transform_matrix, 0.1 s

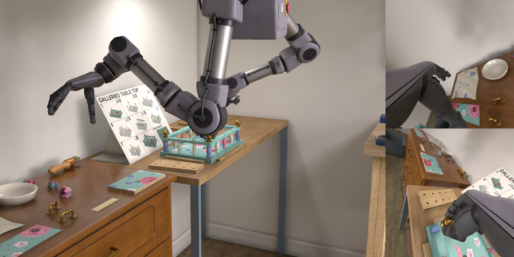R 241 -365 110, -2 0 -100, 84 54 -1, 18, tips 15 30 124, 22 63 126, 5 63 125, -12 42 56, -28 39 52. L 465 288 315, 12 33 -93, -88 -40 -26, 96, tips 15 12 123, 26 -105 124, 5 -106 125, -16 -106 122, -40 -102 103. Base. Camera -279 1528 604, 29 -93 -23, -96 -29 -1
right matrix: -0.544 0.839 -0.015 0.241 0.839 0.544 0.002 -0.365 0.010 -0.012 -1.000 0.110; gripper: 0.018; thumb: 0.015 0.030 0.124; index: 0.022 0.063 0.126; middle: 0.005 0.063 0.125; ring: -0.012 0.042 0.056; little: -0.028 0.039 0.052
left matrix: 0.463 -0.878 0.119 0.465 -0.852 -0.403 0.334 0.288 -0.245 -0.256 -0.935 0.315; gripper: 0.096; thumb: 0.015 0.012 0.123; index: 0.026 -0.105 0.124; middle: 0.005 -0.106 0.125; ring: -0.016 -0.106 0.122; little: -0.040 -0.102 0.103
base: 0.000 0.000 0.000

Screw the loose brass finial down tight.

right matrix: -0.106 0.994 0.001 0.242 0.994 0.106 0.000 -0.365 -0.001 0.001 -1.000 0.110; gripper: 0.003; thumb: 0.017 0.045 0.120; index: 0.021 0.055 0.123; middle: 0.005 0.058 0.123; little: -0.027 0.039 0.052
left matrix: 0.463 -0.878 0.120 0.466 -0.851 -0.403 0.336 0.288 -0.247 -0.257 -0.934 0.316
